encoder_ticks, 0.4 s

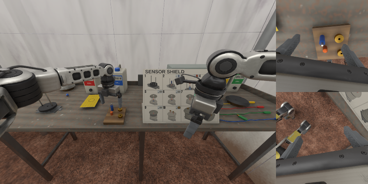R joints 124 49 -110 117 112 -81 4, 382 -169 145, 5 8 -100, 87 -50 0, 110. L joints 100 26 -104 60 102 -86 18, 575 195 68, 0 1 -100, -26 -97 -1, 110. Torso joints 349. Base. Camera 131 6 399, 87 5 -48, 6 -100 0
3457,2606,799,3382,3320,1124,2089,110,3181,2342,862,2736,3211,1070,2256,110,349,0,0,2048

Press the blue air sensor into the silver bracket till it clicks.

3457,2605,799,3382,3320,1124,2089,110,3168,2342,852,2738,3209,1091,2257,110,349,0,0,2048
